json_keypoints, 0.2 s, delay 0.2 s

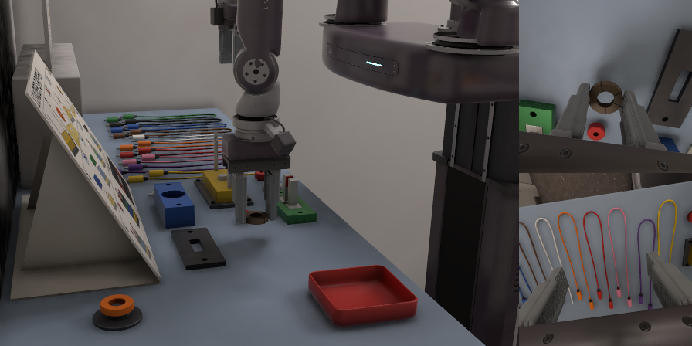R 235 -413 1059, 0 0 -100, 0 100 0, 94. L 347 80 895, -1 0 -100, 100 -5 -1, 38. Base. Camera 671 1015 1264, -32 -90 -29, -94 33 1
{"right": {"points": [234.7, -412.9, 1178.9, 234.5, -469.7, 1058.9, 234.5, -355.7, 1059.0]}, "left": {"points": [348.4, 79.3, 1015.2, 376.3, 78.0, 895.0, 318.3, 81.1, 895.5]}, "base": [0.0, 0.0, 0.000]}

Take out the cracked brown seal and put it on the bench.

{"right": {"points": [234.8, -413.2, 1178.7, 234.6, -470.1, 1058.7, 234.6, -356.1, 1058.7]}, "left": {"points": [348.7, 91.8, 981.6, 374.5, 90.4, 861.4, 321.5, 92.8, 861.7]}}
